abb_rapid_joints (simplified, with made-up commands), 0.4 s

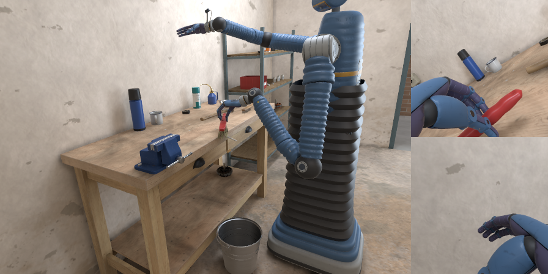R joints 99 22 -80 97 -154 61 -32, 843 164 1454, 54 80 -26, 84 -53 11, 116, tips 15 -27 139, 23 111 142, 6 111 142, -11 111 137. L joints -6 19 -15 143 -21 -79 47, 522 246 944, 48 2 -88, -81 -39 -45, 20, tips 14 -21 145, 23 -58 141, 6 -55 143, -11 -56 138. Torso joints 462. Camera -221 1550 1340, 53 -78 -32, -84 -54 -6
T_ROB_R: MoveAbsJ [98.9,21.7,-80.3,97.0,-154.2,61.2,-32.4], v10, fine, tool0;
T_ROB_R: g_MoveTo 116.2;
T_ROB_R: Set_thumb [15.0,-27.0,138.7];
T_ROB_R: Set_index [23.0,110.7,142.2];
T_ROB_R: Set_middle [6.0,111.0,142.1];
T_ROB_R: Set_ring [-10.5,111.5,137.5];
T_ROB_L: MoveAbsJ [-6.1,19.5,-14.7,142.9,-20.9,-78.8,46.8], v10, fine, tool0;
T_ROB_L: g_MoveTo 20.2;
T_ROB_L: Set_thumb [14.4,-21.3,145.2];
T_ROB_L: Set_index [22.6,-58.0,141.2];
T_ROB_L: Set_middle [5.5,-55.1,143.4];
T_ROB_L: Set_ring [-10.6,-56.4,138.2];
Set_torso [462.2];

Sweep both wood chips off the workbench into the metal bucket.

T_ROB_L: MoveAbsJ [-6.2,19.4,-15.0,143.4,-21.3,-79.5,46.4], v10, fine, tool0;
T_ROB_L: g_MoveTo 4.8;
T_ROB_L: Set_thumb [13.2,-62.4,139.4];
T_ROB_L: Set_index [21.0,-44.1,136.0];
T_ROB_L: Set_middle [5.0,-35.7,132.9];
T_ROB_L: Set_ring [-9.7,-48.0,134.4];
